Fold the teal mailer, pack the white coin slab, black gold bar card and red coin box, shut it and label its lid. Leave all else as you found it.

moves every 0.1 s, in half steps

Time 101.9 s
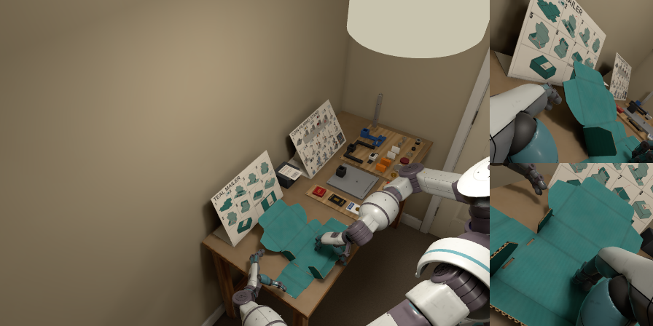C541 R564866495505600496426506567119t521486652i530630653m506629655e666810558 L500861475582541540544500410119t521544630i530340631m506340631e528801346

Rt502509501
Rt504524504
Rt503530504
Rt502529502
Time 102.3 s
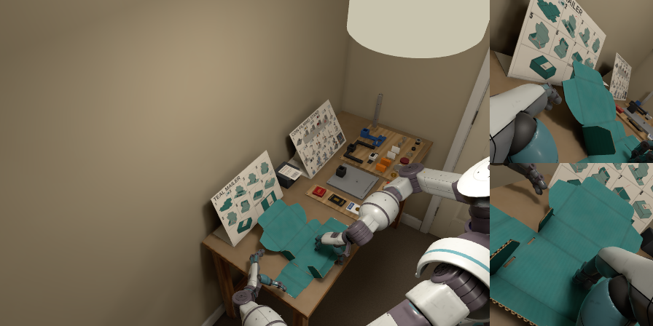C541 R564866495505600496426506567104t525508656i530630653m506634654e666810558 L500861475582541540544500410119t521544630i530340631m506340631e528801346

Rt501528501
Rt501528498
Rt501528497
Rt502528495
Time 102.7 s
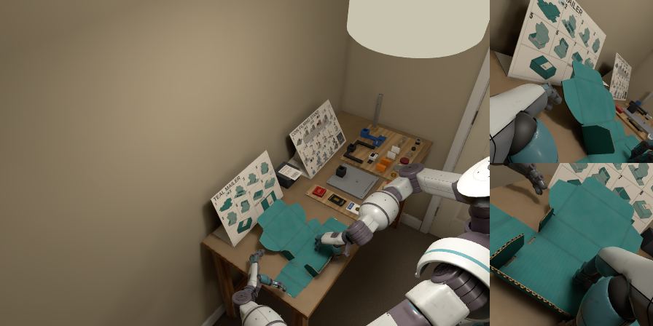C541 R564866495505600496426506567071t526540655i530630653m506633654e666810558 L500861475582541540544500410119t521544630i530340631m506340631e527801346

Rt502527493
Rt502526491
hold
Rt497496500
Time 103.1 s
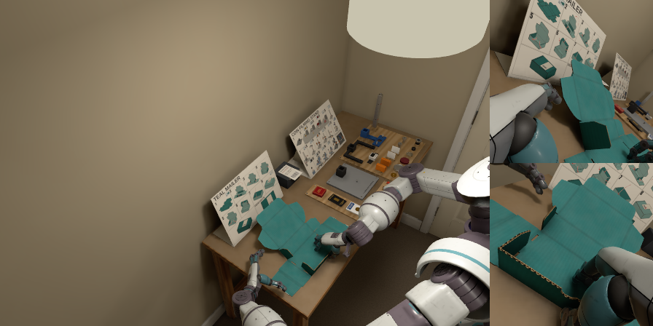C541 R564866495504600497426506567057t527558651i530630653m506641653e666810558 L500861475582541540544500410119t521544630i530340631m506340631e527801346

Rt495489501
Rt495488501
Rt495488500
Rt497495499
